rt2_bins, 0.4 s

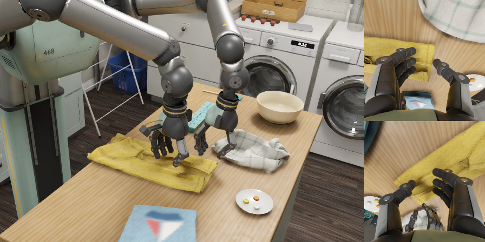R 546 30 89, -9 6 -99, -98 16 10, 34, tips 0 -27 145, 23 25 147, 0 25 147, -23 25 147. L 588 168 62, -10 -14 -99, 94 31 -14, 34, tips 0 27 145, 23 -25 147, 0 -25 147, -23 -25 147. Base. Camera 1120 -639 708, -55 67 -50, 75 65 6

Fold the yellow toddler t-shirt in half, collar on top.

0 153 135 123 134 132 169 186 128 128 128 128 128 128 128 128 128 128 128 128 128 128 128 128 128 128 186 128 128 128 128 128 128 128 128 128 128 128 128 128 128 128
